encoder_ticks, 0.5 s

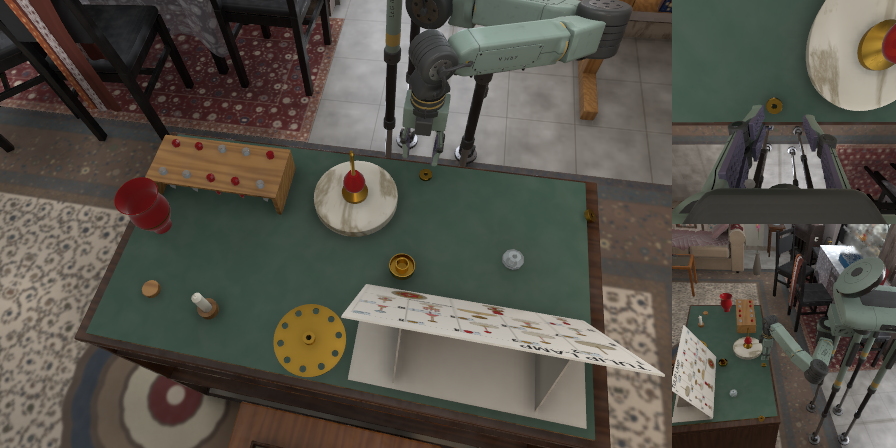R joints -78 99 70 128 74 98 118, 584 79 98, 6 0 -100, 16 -99 0, 50. Torso joints 608. Base. Camera 1199 203 920, -41 -25 -88, -37 93 -9
1158,3170,2850,3506,2888,3161,3392,50,608,0,0,2048

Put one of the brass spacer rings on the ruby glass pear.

1146,3145,2901,3493,2912,3163,3420,50,608,0,0,2048
